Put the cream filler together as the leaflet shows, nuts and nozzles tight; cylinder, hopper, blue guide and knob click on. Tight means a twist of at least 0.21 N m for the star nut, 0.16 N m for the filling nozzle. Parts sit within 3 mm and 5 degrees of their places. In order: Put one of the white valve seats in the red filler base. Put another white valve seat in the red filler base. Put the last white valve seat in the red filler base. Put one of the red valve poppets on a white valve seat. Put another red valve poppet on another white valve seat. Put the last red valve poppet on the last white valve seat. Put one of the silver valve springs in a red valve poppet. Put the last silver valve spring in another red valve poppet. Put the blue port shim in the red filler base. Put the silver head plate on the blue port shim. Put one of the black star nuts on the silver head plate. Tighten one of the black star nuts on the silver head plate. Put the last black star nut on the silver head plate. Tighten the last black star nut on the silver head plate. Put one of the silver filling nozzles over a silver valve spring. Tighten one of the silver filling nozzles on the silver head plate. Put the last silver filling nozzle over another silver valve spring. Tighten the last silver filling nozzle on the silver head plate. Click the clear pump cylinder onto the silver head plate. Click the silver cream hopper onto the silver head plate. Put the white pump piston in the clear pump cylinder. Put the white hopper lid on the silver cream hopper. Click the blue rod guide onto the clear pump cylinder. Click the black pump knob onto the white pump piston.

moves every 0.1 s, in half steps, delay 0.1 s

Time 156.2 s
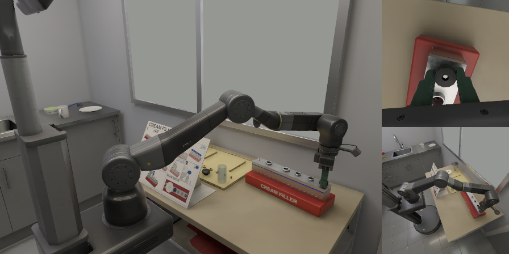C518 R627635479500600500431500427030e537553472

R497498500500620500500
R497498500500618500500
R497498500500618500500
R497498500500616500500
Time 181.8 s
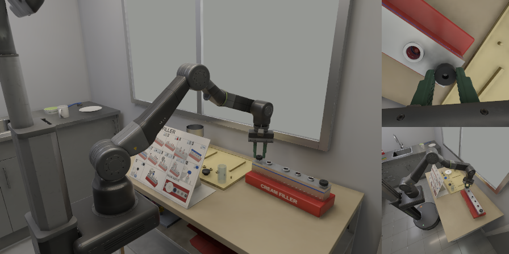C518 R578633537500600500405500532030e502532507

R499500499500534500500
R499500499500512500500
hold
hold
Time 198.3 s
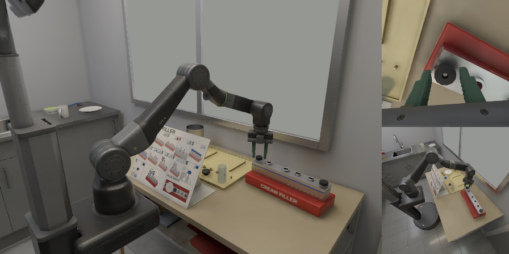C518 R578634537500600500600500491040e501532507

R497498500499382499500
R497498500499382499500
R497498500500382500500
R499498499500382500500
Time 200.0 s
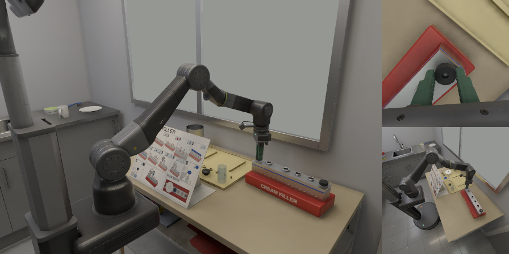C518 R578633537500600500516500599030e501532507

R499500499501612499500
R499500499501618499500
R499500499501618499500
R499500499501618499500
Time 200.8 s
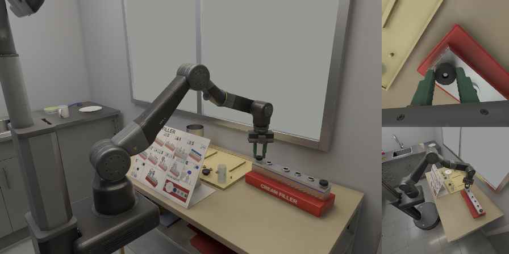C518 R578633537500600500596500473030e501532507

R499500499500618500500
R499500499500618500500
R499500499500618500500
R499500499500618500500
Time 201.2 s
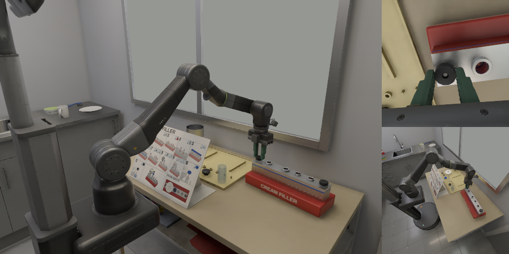C518 R578634537500600500541500409030e501532507

R499500499500618500500
R499500499500618500500
R499500499500618500500
R499500499500620500500
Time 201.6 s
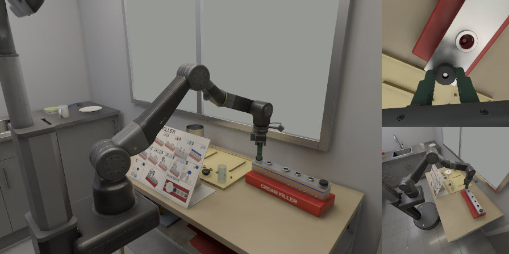C518 R578634537500600500456500410030e502532507

R499500499500620500500
R499500499500618500500
R499500499500616500500
R499500499499616499500
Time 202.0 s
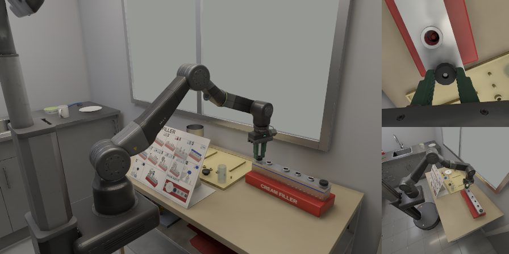C518 R578634537500600500403500476030e502532507

R499500499499604499500
R499500499500578500500
R499500499501548499500
R499500499501522499500
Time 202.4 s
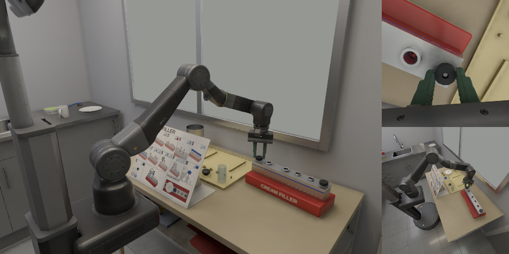C518 R578634537500600500409500541030e502532507

hold
hold
R499500499499498499510
hold
hold
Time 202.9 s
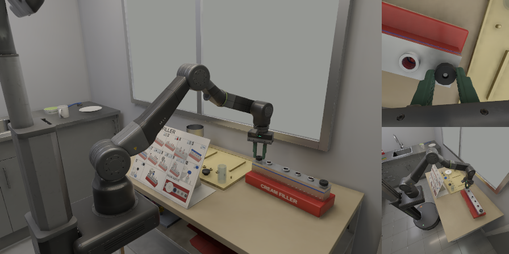C518 R578634537500600500411500546030e502532508

R499500499500500500500
R497498500500496500500
R497496500500474500500
R497496500501446499500
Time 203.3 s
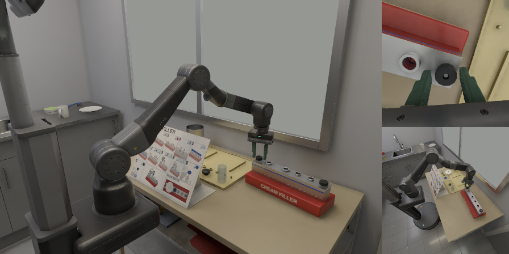C518 R579634537500600500410500544040e502532508

R499498499500416500500
R499498499500394500500
R497498500500384500500
R497498500500382500500
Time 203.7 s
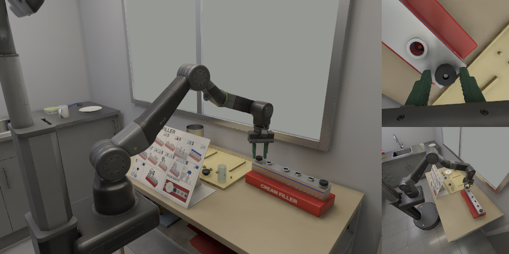C518 R579634537500600500402500479040e502532507

R497498500500382500500
R499498499500382500500
R499498499500382500500
R499498499500382500500
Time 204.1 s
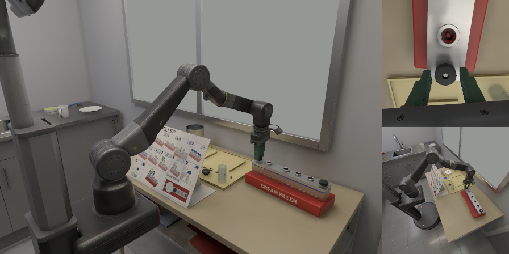C518 R579634537500600500453500412040e502532507

R497498500499382499500
R497498500499382499500
R497498500500382500500
R499500499500382500500
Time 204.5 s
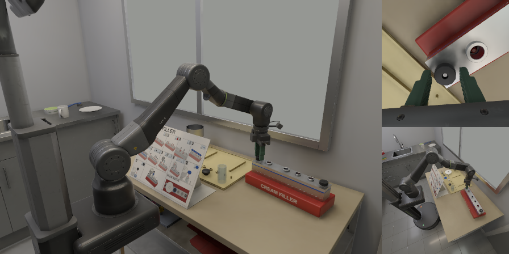C518 R578634537501600500538499407040e501532507

R499500499500382500500
R497498500500382500500
R497496500499382499500
R497498500499382499500
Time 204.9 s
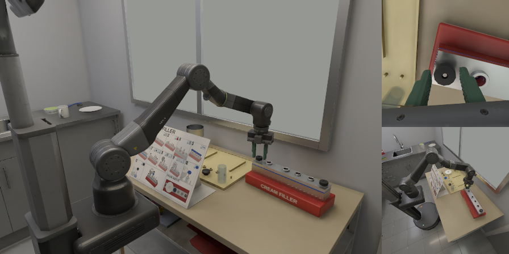C518 R579634537500600500595500469040e501532507

R497498500500382500500
R499498499499382501500
R499498499499382499500
R497498500500382500500
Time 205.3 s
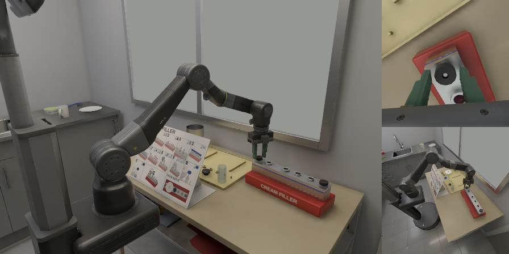C518 R579634537500600500585500553040e501532507

R497498500500382500500
R499498499500388500500
R497498500500410500500
R497498500500436500460
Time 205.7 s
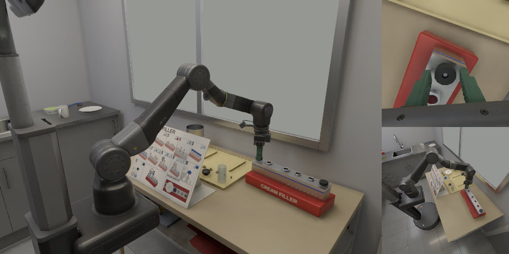C518 R579634537500600500517500598040e501532507

R497500500500466500500
hold
R499498499
hold
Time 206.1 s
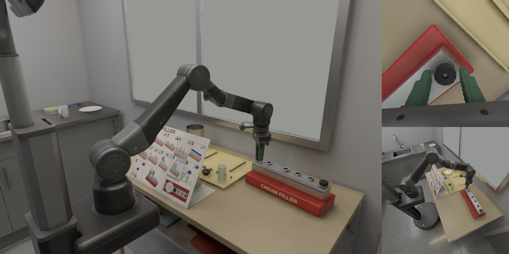C518 R579634537500600500496500600040e502532507

hold
hold
hold
hold
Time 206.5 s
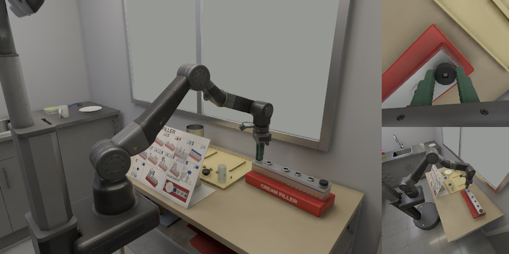C518 R579634537500600500496500600030e502532507

hold
R496498499500502500500
R496498499500522500500
R496498499500550500500
R496498499500578500500
R497498500500600500500
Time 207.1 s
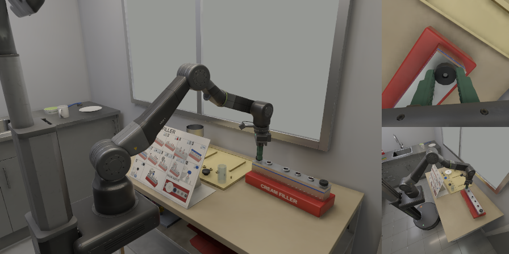C518 R579634537500600500529500596030e501532507

R497498500500610500500
R497498500500612500500
R497498500500610500500
R499498499500610500500
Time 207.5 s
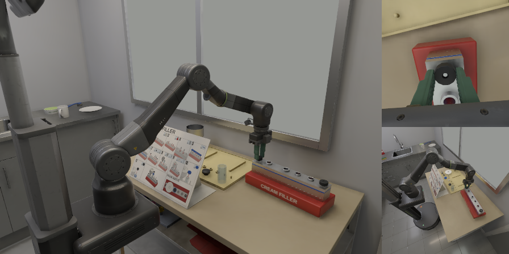C518 R579634537500600500590500544030e502532507

R499498499500612500500
R499498499500612500500
R497498500500610500500
R497498500499610499500
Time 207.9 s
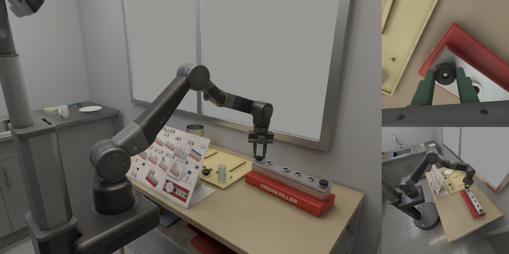C518 R578634537500600500594500465030e501532507

R499498499499612499500
R499498499501612499500
R499498499501612499500
R499498499501612499500
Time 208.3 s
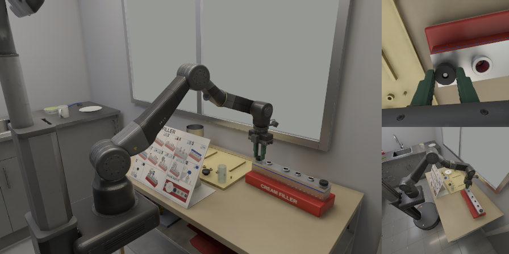C518 R578634537500600500538500407030e501532507

R499498499500610500500
R499498499500610500500
R499498499500612500500
R499498499500612500500
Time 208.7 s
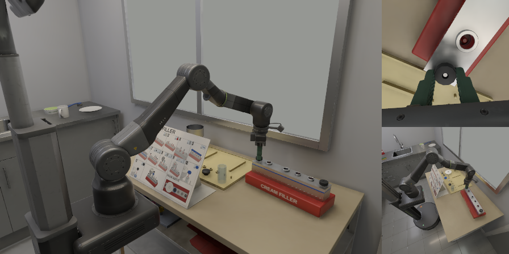C518 R578634537500600500458500409030e502532508

R499498499500612500500
R499498499500610500500
R499498499499610499500
R499498499499606499500
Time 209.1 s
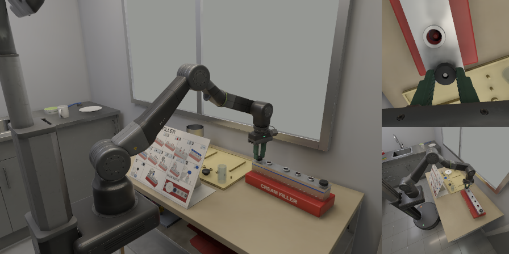C518 R578634537500600500405500468030e502532508

R499498499501586499500
R497498497501560499500
R499498499500534500500
hold
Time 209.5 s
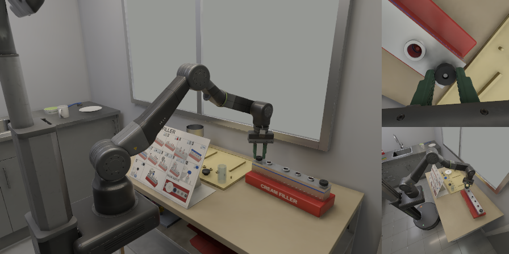C518 R578634537500600500401500513030e502532507

hold
R499498499500504500510
R499498499500504500509
hold
hold
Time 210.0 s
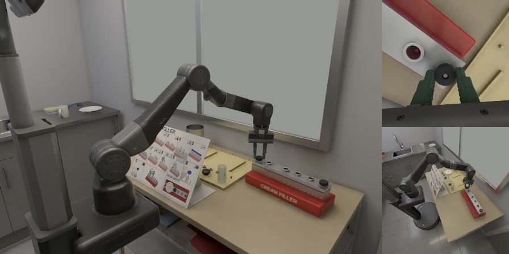C518 R579634537500600500401500514040e502532507

hold
hold
hold
hold
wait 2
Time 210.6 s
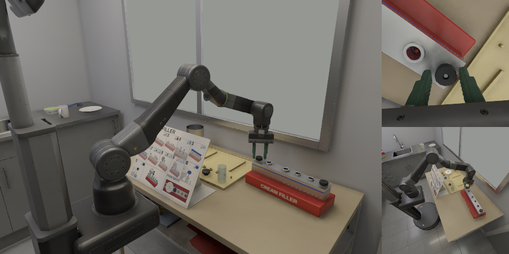C518 R579634537500600500401500515039e502532507

R497498500
R496498502
hold
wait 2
R497480500
